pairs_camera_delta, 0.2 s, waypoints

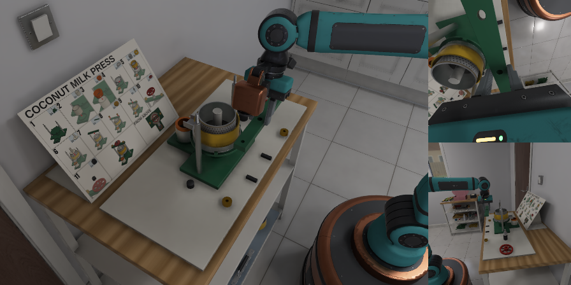R 119 -66 872, -11 83 55, 86 36 -37, 32. Camera 792, 0 -69 -72

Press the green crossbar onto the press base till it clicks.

position x=-21 y=-54 z=-42 rotation rx=-0.1 ry=-0.1 rz=+0.1 grip=-32
